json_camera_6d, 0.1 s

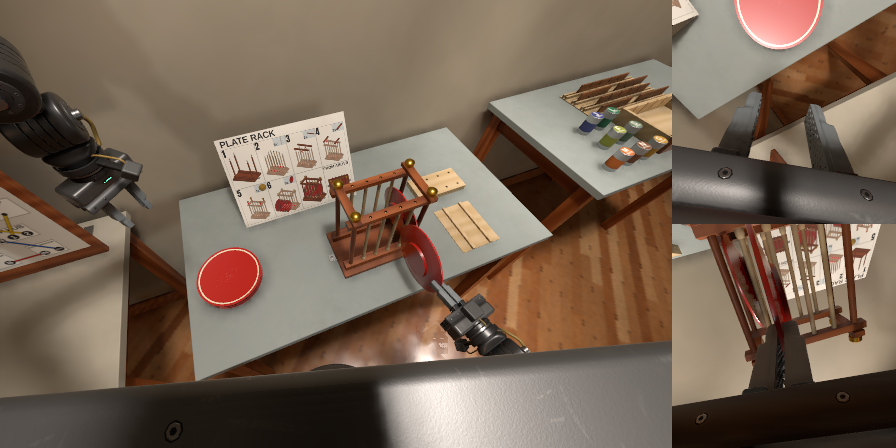R 254 152 679, -52 -66 55, -86 42 -30, 4. L -412 -24 556, 0 55 83, -38 77 -51, 40. Base. Head -4 56. Camera 1580, 0 -56 -83
{"right": {"position": [0.254, 0.152, 0.679], "rotation": [0.029, 0.626, 0.779, -0.856, 0.418, -0.304], "gripper": 0.004}, "left": {"position": [-0.412, -0.024, 0.556], "rotation": [0.924, 0.317, -0.215, -0.383, 0.769, -0.511], "gripper": 0.040}, "base": [0.000, 0.000, 0.000], "head": [-0.075, 0.979]}

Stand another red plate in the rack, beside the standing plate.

{"right": {"position": [0.239, 0.119, 0.700], "rotation": [0.022, 0.614, 0.789, -0.852, 0.425, -0.307], "gripper": 0.000}, "left": {"position": [-0.412, -0.024, 0.556], "rotation": [0.924, 0.317, -0.215, -0.383, 0.769, -0.511], "gripper": 0.040}, "base": [0.000, 0.000, 0.000], "head": [-0.073, 0.979]}
